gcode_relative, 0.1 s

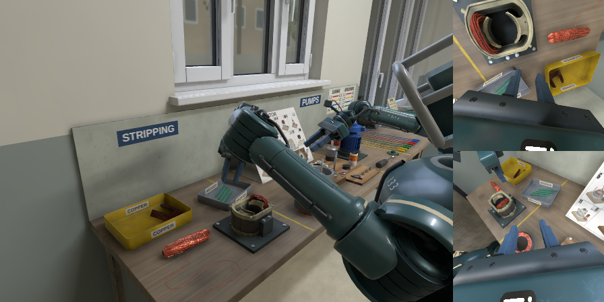R 458 -215 222, 46 65 -61, 82 -57 0, 44. L 559 86 156, 14 21 -97, 42 87 25, 31. Base. Camera -12 642 521, 69 -65 -32, -69 -73 0

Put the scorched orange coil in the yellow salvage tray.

T2 G91 G1 X-17.7 Y-16.4 Z-4.0 A-1.0 B0.7 C6.0 S30.5
